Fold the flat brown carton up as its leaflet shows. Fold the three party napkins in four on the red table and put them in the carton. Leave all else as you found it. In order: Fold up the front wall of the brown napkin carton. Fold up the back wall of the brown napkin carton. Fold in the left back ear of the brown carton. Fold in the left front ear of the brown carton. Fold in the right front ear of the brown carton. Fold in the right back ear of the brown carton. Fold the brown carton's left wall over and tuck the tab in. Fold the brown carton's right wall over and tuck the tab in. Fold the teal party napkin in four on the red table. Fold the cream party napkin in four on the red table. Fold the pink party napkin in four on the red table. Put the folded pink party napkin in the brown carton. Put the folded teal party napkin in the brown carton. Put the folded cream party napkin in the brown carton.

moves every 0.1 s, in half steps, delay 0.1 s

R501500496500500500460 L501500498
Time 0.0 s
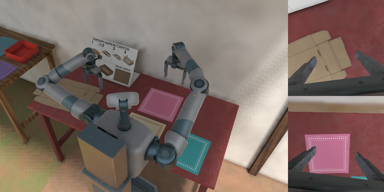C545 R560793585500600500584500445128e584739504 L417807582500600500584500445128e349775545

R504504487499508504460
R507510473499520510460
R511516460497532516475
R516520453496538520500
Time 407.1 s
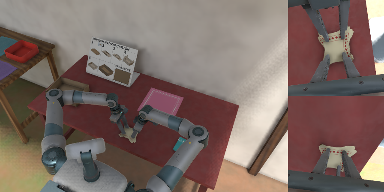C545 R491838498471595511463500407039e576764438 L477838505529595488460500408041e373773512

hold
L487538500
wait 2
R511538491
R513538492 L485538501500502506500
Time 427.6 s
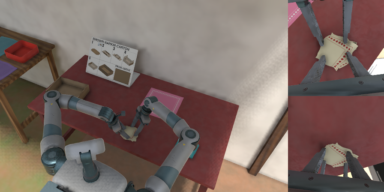C545 R490838504460591487532500405067e567778445 L479838499541590516536500407068e370775511

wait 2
R518544502501500492497 L485548495494498511497
R516540501 L487544496
R515536501501500492496 L489540496494500511496
R511534499 L494538498
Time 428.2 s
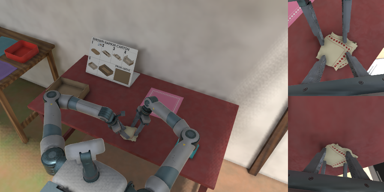C545 R491838504460591487532500405062e568778445 L478838499541590516536500407064e370775511

R505530497501500492497 L496536499494500511497
R503528497 L500534500
R501526496 L500530500
R502504501500500500500 L502504501500500500500
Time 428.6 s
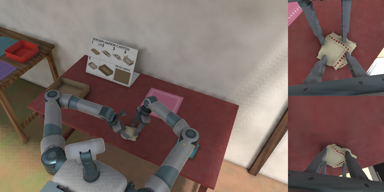C545 R491838504462592487532500405060e567777445 L479838499539591515536500407061e371774512

hold
hold
R501504498 L499504497
hold
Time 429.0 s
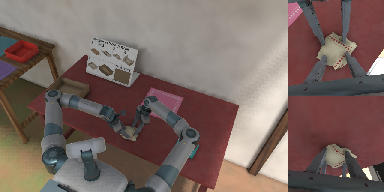C545 R491838505461591487532500405059e568777445 L479838500540591515536500407060e371774511

hold
R501488496 L499488496
R501470496500498500500 L499472496
R501460498501492498500 L499460496499492502500
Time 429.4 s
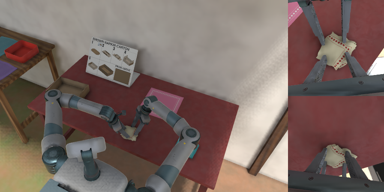C545 R491837504462591487532500405059e568777445 L479837499539591515536500407060e370774511

R503462499501484496500 L497462491498484506500
R504470499504476495500 L496468486497478508500
R504478501504472493517 L496476482495474509516
R504486501504470493500 L496486482495472509500
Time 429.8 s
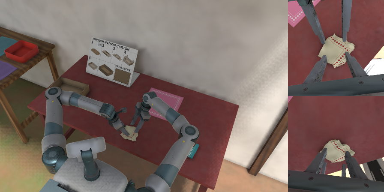C545 R491830505465592484542500409076e565772447 L478830498535592517545500411075e374768512

R503492503504470493500 L497494484495472509500
R503496503504470495500 L498500487496472507500
R503500503504468495500 L502502488496470505500
R501502503504470495500 L504502489496470505500
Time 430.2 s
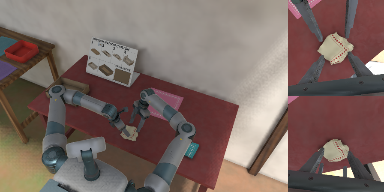C545 R492828506471594481557501418076e561770449 L477829496528594520559499419076e380766513

R499502504506468496500 L504502489494470504500e534486505
R498502506506470496500 L504502489494470504500
R498502506506470496500 L504502489494470504500
R496504507506470496500 L504504487496472505500
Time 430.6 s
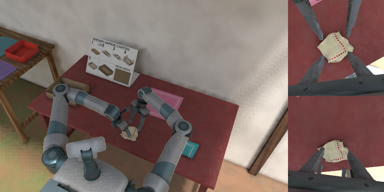C545 R491828507477595479571501429076e556769452 L478829494522595521572499430076e386764514

R496504507504470495500 L504502489496472505500
R495502509506470496500 L506502487497472503500
R493502508506468496500 L506502489497470503500
R493502508506470496500 L508502488494470504500
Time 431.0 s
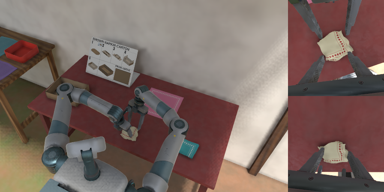C545 R491829508483596478582501443076e551768454 L479829493516596522582499443076e392763514

R491502508506470496500 L508502488494470504500
R493502508504474495500 L508502490497476503500
R494502506503480497500 L507502492497482503500
L504502495499488502500
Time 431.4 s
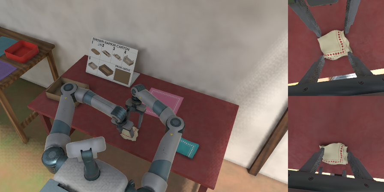C545 R489829510489597478589500455076e548768456 L480829492512597522589500455076e396763515

hold
hold
L501502498500500500500
hold
hold
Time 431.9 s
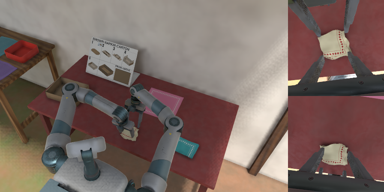C545 R489829510490597478591500458076e546767456 L480829491510597522591500458076e398762515

R499502497498496499493 L502504501503502499492
R494502498497494501500 L503506503505504497500
R490506499495490503500 L502510507508506496500
R488510498492488504500 L503514509508506496500
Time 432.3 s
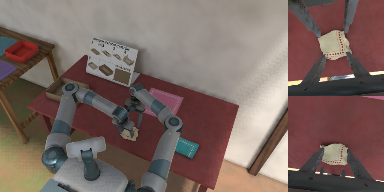C545 R489829511490597477591500460076e544768457 L480829492511597523590500457068e398763515

R489516494491486503500 L503518509508506494500
R490520492491486503500 L505522510508506496500
R491526489492488504500 L505528510508506496500
R494530487495490503500 L506530508
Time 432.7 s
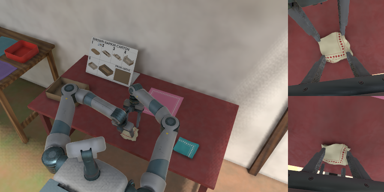C545 R486831510490595471594500467069e540770459 L481832494515595527589499454068e396765515

R496530488 L504528506
R497526491 L503522503
R498518493
hold
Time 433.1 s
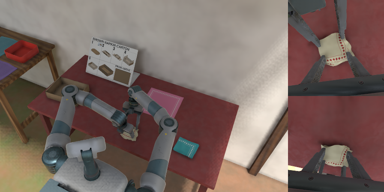C545 R486836509490595469595500470069e540773459 L481836495516595528588500453068e396768515

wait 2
L501502498
hold
R501506498 L501506498502500501500
R503514499 L501514496
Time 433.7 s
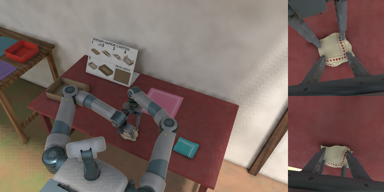C545 R486837509490595469595500470069e540773459 L481837496516595528588500453068e396768515

R503520499 L501520496
R501522496 L503522499
R499522496 L502522501
R500526494 L502526501
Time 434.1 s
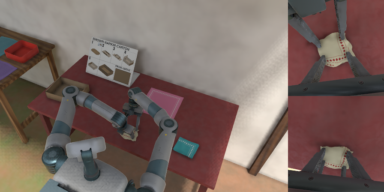C545 R486838509490595470595500470069e540774459 L481838495515594529588500453068e397769515

R500528494 L504526501
hold
R498530493 L504528501
hold
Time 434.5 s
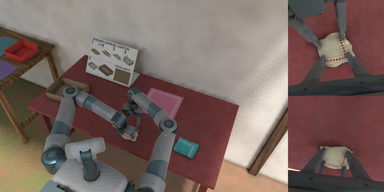C545 R486838509491595471595500470069e540774459 L481838495515594530588501453068e397770515

hold
hold
R500530494497500501503 L502528501497500501503
R501530496497502501500 L501528498
R503532499497504501504 L497530495497498501504
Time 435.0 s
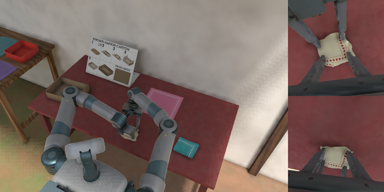C545 R486838509490595471595500470071e540774459 L482838495515594530588501453071e397770515

R506532502497506501500 L496530492
R509534505497506501504 L495532490497496501504
R510534508498506499500 L494532487497496501500
R511536510500506500504 L492534485497496501504
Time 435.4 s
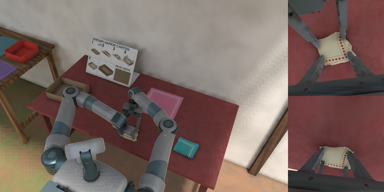C545 R486838509489595469595500467076e539775459 L481838495515594531589501454077e398770515

R511536510500506500500 L492536485
R513538513501506498503 L490538484495498503504
R513538513503506499500 L491540482
R513538513503506499500 L491540482492498504500
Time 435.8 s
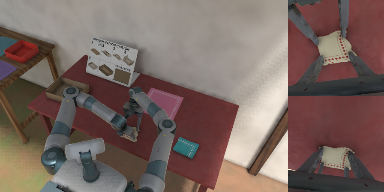C545 R486838510488594469594500465081e538775459 L481838494516593533590501456083e398770515

hold
R511540510
L492542487
hold
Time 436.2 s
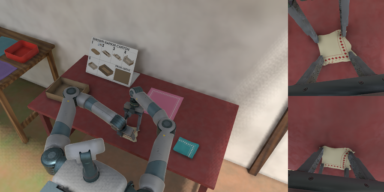C545 R486838510488594468593500464081e538775459 L481838494516593533590501456083e398771515

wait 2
R511540510505502497503 L494542487490500505503
R511540510505504497503 L492542485
R513538513 L492542485490498505503
R515540513504506499500 L491542482
R514540515503506499504 L489542482491498503504
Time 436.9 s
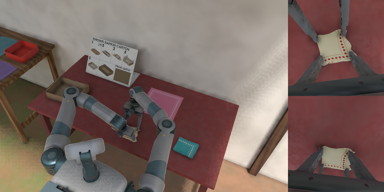C545 R486838511488594468593500463083e537775459 L481838493515593533590501457086e399771515

R514540515 L490544480
R513540513504504499503 L489544482492496504503
R514540515 L489544482
R514540515506504500500 L487544481490496505500
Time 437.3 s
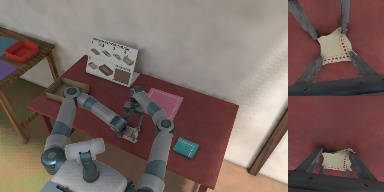C545 R487838512488594468592499461088e536775460 L480838492515593534591501458090e400771515

L489544482
R515542513506504500500
hold
hold
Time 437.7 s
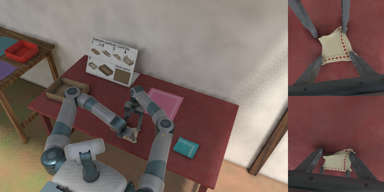C545 R487838512487594468591499460088e536775460 L480838492515593534591501459090e400771515

hold
L492544487490500505497
R513538511 L491540489
R512532508506500500497 L494538494
R511530506 L495534496
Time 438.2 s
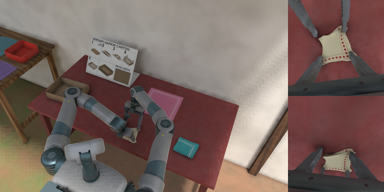C545 R487838512487594468591499459088e536775460 L480838491515593534591501459086e400771515

R508528501 L496532499490500505497
R507526498 L497530501492500504500
R504524495 L499526504
R504522495 L499524504
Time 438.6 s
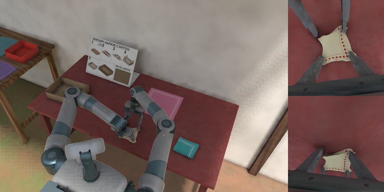C545 R487838512487594469591499459086e538775459 L480838491514594532591501459083e400771515

R504520495
L497522501
L497522501497500501503
hold
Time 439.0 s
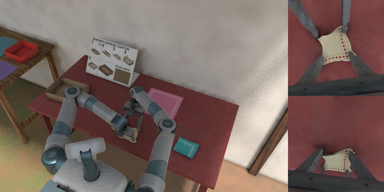C545 R487838512488595470591499459085e539775459 L480838492513594531591501459083e400770515

hold
L498522499
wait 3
R503512497 L498514499
R503504497 L498506499
R505492497 L498494499
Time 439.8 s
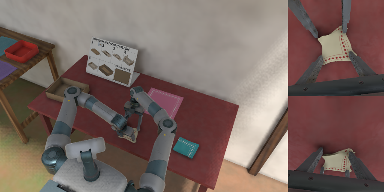C545 R487838512488595470591498459085e539775459 L480838492513594530591501459085e400770515

R505480497 L498482499
R505468497504500501500 L497470495497500501500
R505462497506502502497 L497464489496500501497
R511464499508502501500 L497464484493500502500
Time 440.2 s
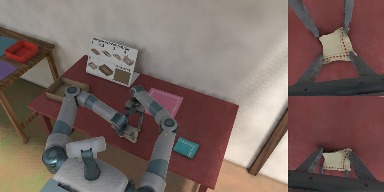C545 R488836512487595470591499459085e540773459 L480836492513595529591501459086e399769515

R516468503 L495468484493500502500
R515474505506502500500 L497474484495500503500
R512480502 L496480486495500503500
hold
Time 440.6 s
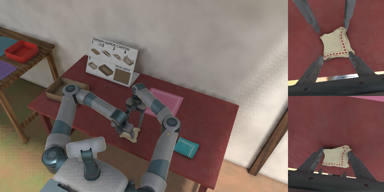C545 R490829513487596474591501458082e544769457 L479829490512596526591500459083e399764515

R505496497502500501503 L500496494497500501503
R503500499
L501502498
hold
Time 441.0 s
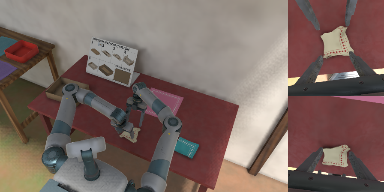C545 R491828513487596475591502458085e544768457 L479828489511596524591500459086e399764515

hold
hold
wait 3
B504500500
B512500500
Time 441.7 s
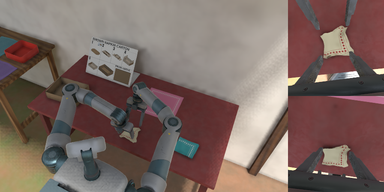C545 R491828513487596475591502458085e544768457 L479828489511596524591500459086e398764515

B521500500
B528500500
B535500499
B542500499
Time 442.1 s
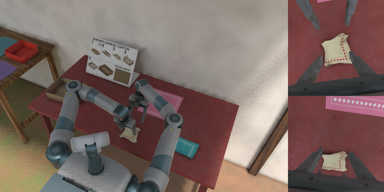C545 R496828524487596475591502458085e549769467 L484828500511596524591500459086e403764525

B547500500
B551500500
B553500499
B554500499
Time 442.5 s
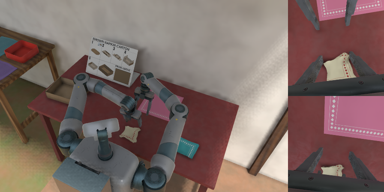C545 R505828543487596475591502458085e558768486 L493828519511596524591500458086e413764544

B554500499
B553500500
B550500500
B545500499
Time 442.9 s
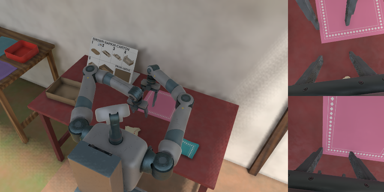C545 R515828563487596475591502458085e568768506 L503829539511596524591500458086e423764565

B540500499
B533500500
B526500500
B518500500
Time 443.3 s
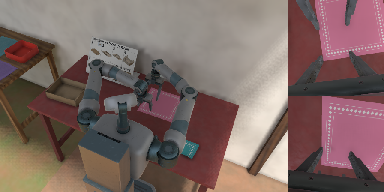C545 R522828576487596475590502457085e575768519 L510829552511596524591500458086e429764578

B510500500
hold
hold
hold
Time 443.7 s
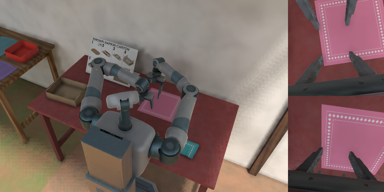C545 R523828578487596475591502458085e576768522 L511828554511596524591500458086e430764580

hold
hold
R511500504503500499500 L508500496497500501497
R521496507505500497495 L514496490495500503495
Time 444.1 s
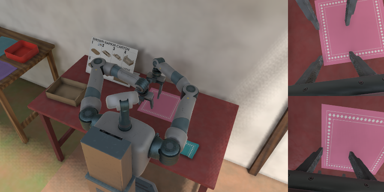C545 R523828578487596475591502458085e576768522 L511828554511596524591500458086e431764580

R533492515509500497500 L521492486492500504500
R544490521510500495497 L527492482490500505497
R549490525513498494500 L531490483490500505500
R551490525513498494497 L532490481488500504497
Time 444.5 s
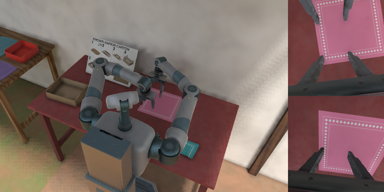C545 R529827582489597480591502458078e578766521 L515827552509598519591500458078e435763580

R551490525513498492500 L532490481488500504500
R551490525513500492497 L532490479487500506497
R550490527513500494500 L532490479487500506500
R550490527513500494497 L533490482487498506497
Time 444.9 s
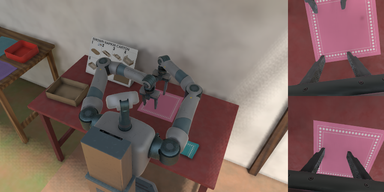C545 R537825586493599487591501458072e581764519 L520825549505599512591500458072e441762580

R550490527513500494500 L533490482488498504500
R551490525513500492497 L533490482488500504497
R551490525513498492500 L532490481488500504500
R549490525513498494500 L532490481488500504500
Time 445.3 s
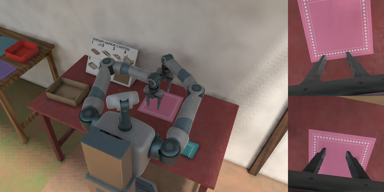C545 R545823591497600494591500459066e584762518 L525823547502600505591500459066e447762579

R541492522510498495500 L527492484490500505500
R530494516508500496500 L521494488492500504500
R518496508
L504500495497500501497
